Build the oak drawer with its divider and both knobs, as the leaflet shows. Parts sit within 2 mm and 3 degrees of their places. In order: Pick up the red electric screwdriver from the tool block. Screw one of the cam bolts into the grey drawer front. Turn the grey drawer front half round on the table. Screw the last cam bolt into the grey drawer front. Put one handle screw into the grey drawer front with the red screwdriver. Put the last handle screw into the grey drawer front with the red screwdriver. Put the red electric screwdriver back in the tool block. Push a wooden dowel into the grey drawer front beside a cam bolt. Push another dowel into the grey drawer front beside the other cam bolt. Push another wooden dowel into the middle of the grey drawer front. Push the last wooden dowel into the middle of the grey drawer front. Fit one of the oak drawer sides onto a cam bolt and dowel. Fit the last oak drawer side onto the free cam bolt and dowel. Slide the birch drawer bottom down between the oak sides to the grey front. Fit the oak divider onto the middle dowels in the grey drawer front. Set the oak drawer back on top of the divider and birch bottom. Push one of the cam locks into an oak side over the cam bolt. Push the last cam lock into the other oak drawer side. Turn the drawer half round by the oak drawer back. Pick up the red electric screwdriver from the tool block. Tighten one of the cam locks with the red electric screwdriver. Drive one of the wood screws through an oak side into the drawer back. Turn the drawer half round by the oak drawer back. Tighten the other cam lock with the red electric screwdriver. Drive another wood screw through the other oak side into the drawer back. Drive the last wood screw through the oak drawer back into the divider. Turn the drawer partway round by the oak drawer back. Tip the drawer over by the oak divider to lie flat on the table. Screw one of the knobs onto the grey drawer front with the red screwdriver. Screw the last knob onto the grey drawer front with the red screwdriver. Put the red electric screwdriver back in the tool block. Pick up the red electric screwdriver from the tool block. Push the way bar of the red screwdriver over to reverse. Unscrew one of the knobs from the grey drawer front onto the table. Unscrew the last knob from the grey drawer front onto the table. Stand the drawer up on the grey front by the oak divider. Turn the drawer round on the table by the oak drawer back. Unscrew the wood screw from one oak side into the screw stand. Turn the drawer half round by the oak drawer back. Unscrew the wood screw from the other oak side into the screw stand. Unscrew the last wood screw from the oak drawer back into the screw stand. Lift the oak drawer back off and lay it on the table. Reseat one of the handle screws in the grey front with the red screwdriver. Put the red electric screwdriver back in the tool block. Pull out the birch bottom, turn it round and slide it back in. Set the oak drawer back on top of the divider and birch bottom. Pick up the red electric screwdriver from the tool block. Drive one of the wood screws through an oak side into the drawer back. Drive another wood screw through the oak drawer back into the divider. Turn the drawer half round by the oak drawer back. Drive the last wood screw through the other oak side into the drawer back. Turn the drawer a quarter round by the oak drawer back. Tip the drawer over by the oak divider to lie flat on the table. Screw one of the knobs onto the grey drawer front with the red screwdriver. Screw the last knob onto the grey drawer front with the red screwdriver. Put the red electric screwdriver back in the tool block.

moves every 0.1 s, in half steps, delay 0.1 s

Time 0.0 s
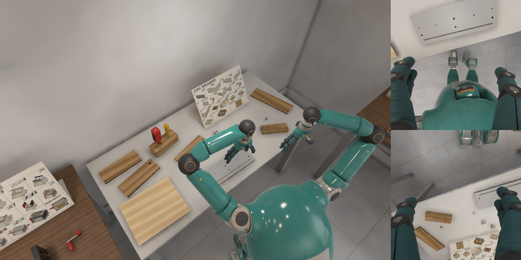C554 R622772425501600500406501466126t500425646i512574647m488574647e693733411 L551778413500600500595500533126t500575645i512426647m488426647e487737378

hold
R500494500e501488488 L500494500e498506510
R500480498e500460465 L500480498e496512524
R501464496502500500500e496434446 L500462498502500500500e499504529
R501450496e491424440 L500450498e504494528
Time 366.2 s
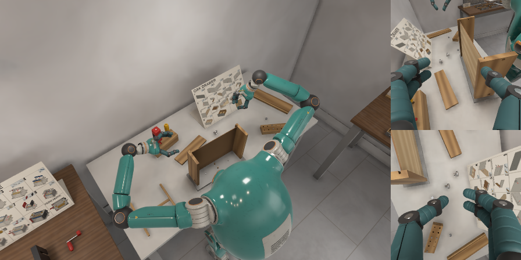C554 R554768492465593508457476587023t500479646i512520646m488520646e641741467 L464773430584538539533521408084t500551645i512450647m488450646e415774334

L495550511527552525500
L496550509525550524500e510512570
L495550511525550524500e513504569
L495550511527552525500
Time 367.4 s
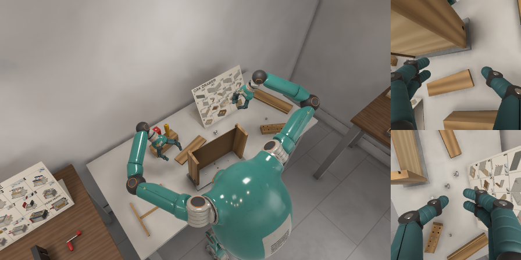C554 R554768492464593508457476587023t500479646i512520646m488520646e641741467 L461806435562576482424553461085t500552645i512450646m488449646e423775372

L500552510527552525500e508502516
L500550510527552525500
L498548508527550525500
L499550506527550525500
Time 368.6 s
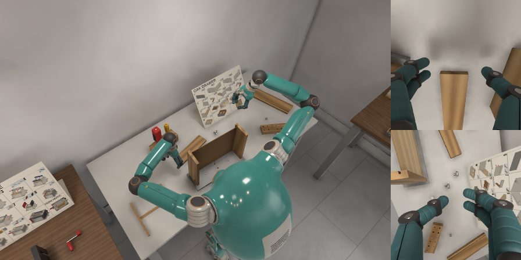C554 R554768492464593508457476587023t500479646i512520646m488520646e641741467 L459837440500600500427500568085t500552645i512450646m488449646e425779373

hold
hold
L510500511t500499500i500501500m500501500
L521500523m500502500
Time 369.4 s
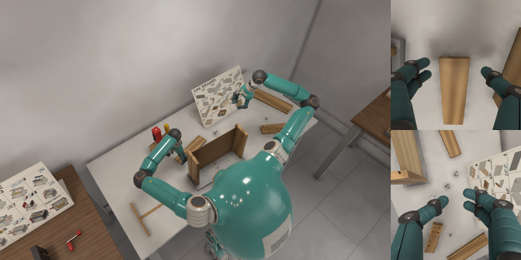C554 R554768492464593508457476587023t500479646i512520646m488520646e641741467 L467837449500600500426500568083t500551645i512450646m488451646e430779381

L547500552
L547500552502498500500
L544502547
L539504542500498500500
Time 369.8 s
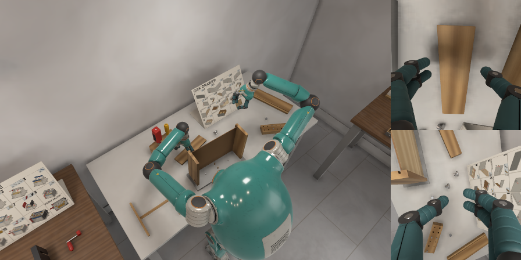C554 R554768492465593508457476587023t500479646i512520646m488520646e641741467 L476837459500600500426500567082t500550645i512451646m488451646e439780393

L528512529
L513522515
L503528505
L502528500
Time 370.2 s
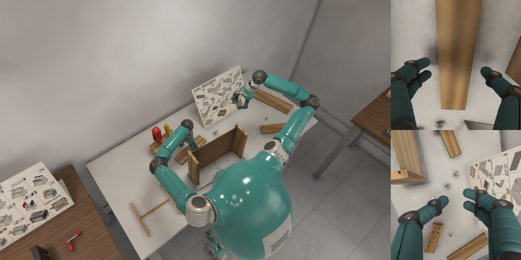C554 R554768492464593508457476587023t500479646i512520646m488520646e641741467 L482839465500600499425500566082t500550645i512451646m488451646e446781399

L500530500
L500530500
L500524500
L500516500
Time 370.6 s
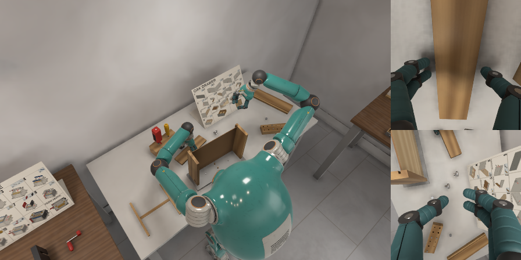C554 R554768492464593508457476587023t500479646i512520646m488520646e641741467 L482846465500600500425500566082t500550645i512451646m488451646e447784399

L500510500
hold
hold
Lt500492500i500509500m500509500
Lt500489500i500513500m500513500
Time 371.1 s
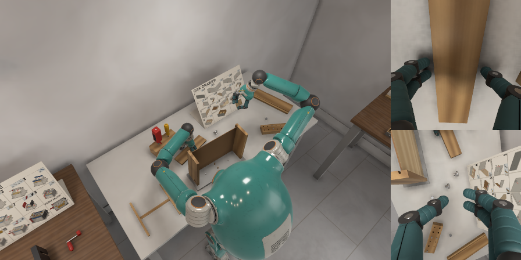C554 R554768492464593508457476587023t500479646i512520646m488520646e641741467 L482848465500600500425501566082t500550645i512451646m488451646e448785399

Lt500490500
Lt500493500i500511500m500511500
Lt500501500i500501500m500501500
Lt500485498i500511499m500511499
Lt500469493i500522496m500522496
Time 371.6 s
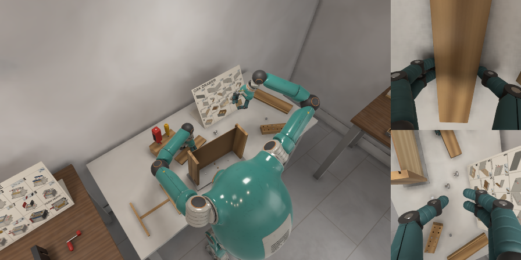C554 R554768492464593508457476587023t500479646i512520646m488520646e641741467 L482848465501600500425501566065t500543645i512460646m488460646e448785399

Lt500459486i500531492m500531492
Lt500461487i500532492m500532492
Lt500460486i500535491m500535491
hold
L498502500
hold
R495498497501496502500t500495500i500505500m500505500 L498498500
R486496489504490507500 L498488500
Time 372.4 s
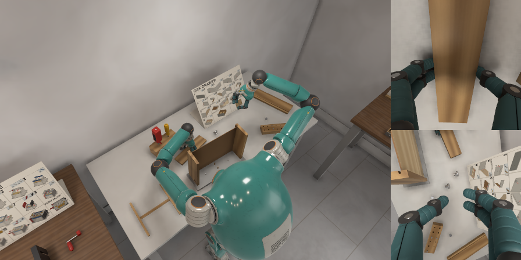C554 R554768492464593508457476587023t500479646i512520646m488520646e641741467 L482848465501600500425501566061t500539645i512461646m488461646e448785399

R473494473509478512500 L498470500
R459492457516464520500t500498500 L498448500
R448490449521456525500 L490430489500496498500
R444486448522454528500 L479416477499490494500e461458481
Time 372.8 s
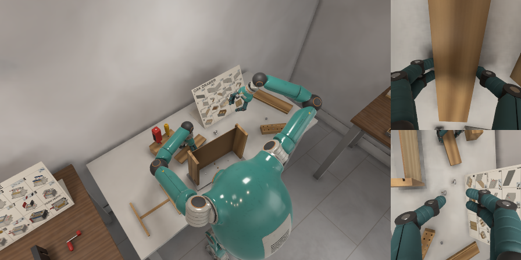C554 R548766487455589508446466577033t500475646i512524647m488525646e643738464 L482842465500600500425500566061t500539645i512461646m488461646e447783399

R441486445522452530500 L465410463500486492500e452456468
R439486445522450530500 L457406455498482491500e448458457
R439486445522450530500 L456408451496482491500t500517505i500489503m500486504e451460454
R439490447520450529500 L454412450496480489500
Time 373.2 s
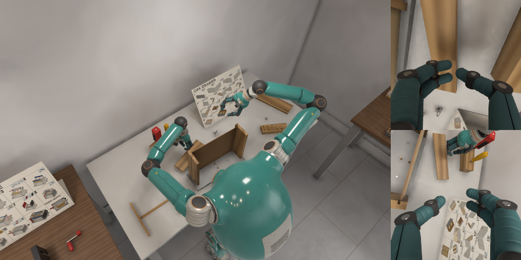C554 R537763477438578504434445551033t500474646i512525647m488525646e645734460 L477825459504600500420503560004t500508636i512486641m488488640e437773392

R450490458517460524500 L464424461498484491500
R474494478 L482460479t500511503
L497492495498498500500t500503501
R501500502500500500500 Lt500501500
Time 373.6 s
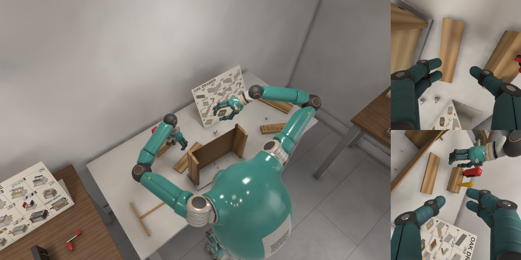C554 R525761466425565492435427521034t500474646i512525647m488525646e642740466 L468808450511599500414510550047t500533645i512468646m488469646e430768384

hold
L500502500
L500500500t500502500i500498500m500498500
R500500500 L504510501500502502500t500510500i500490500m500489500
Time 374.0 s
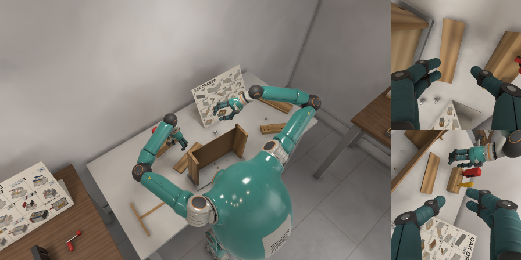C554 R525761466425565492435427521034t500474646i512525647m488525646e642740466 L468808450511599499414510549049t500533645i512468646m488468646e430768384

L512524501501504502500t500518500i500482500m500482500
L522550501501508504500
L533572500500512508500
L539586501502514511500
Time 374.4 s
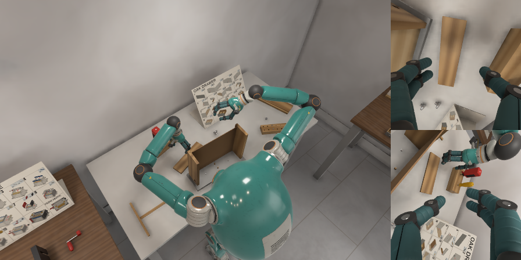C554 R525761466425565492435427521034t500474646i512525647m488525646e642740466 L472816450508600499416507553081t500550645i512452647m488452647e431770385

L539586501502514511500
L531568501502512509500
L522548501501508506500
L512524501501504502500
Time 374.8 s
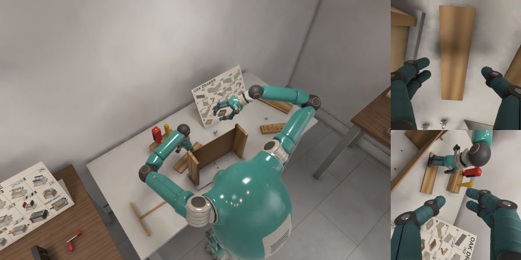C554 R525761466425565492435427521034t500474646i512525647m488525646e642740466 L479832450501600500421501561084t500551645i512450646m488450646e435779389

hold
hold
hold
L500512500t500499500i500501500m500501500
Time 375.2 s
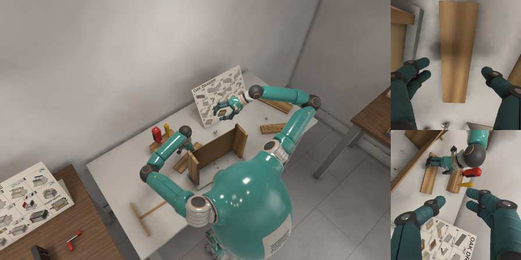C554 R525761466425565492435427521034t500474646i512525647m488525646e642740466 L480834450500600500421500562084t500551645i512450646m488450646e436780389

L500526502
L500540502
L500548502
L500548500
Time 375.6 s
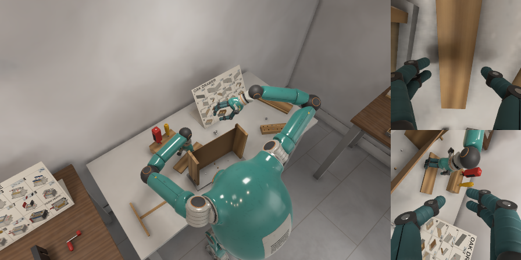C554 R525761466425565492435427521034t500474646i512525647m488525646e642740466 L480840451500600500421500562083t500551645i512450646m488451646e436783389

L502538500
L500524500
L500516500
hold
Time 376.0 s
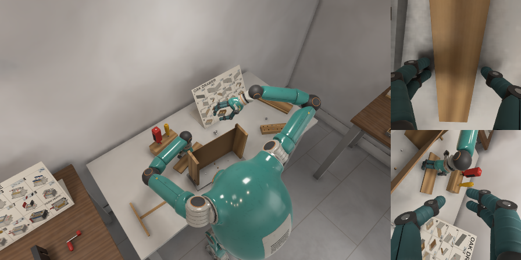C554 R525761466425565492435427521034t500474646i512525647m488525646e642740466 L480848451500600500421500562083t500551645i512450646m488451646e438787388

hold
hold
Lt500492500i500509500m500509500
Lt500488500i500513500m500513500
Li500513500
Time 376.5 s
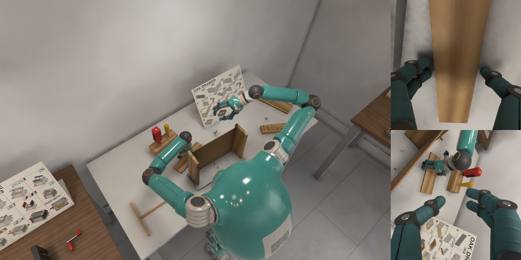C554 R525761466425565492435427521034t500474646i512525647m488525646e642740466 L480848451501600500421501562081t500549645i512451646m488451646e438788388

Lt500493500i500512500m500512500
Lt500501500i500500501m500500501
Lt500486498i500511499m500511499
Lt500469493i500522496m500522496
Lt500459486i500532492m500532492
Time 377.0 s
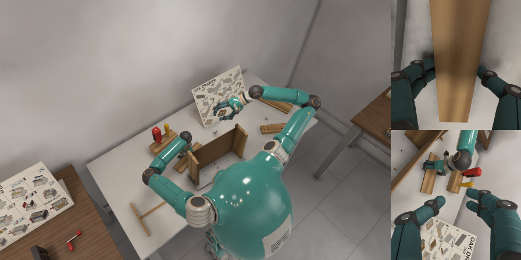C554 R525761466425565492435427521034t500474646i512525647m488525646e642740466 L480848451501600500421501562063t500541645i512460646m488460646e438787388

L498504500500500502500t500461487
Lt500460486i500535491m500535491
hold
hold
R491498494503494505500 L498492500
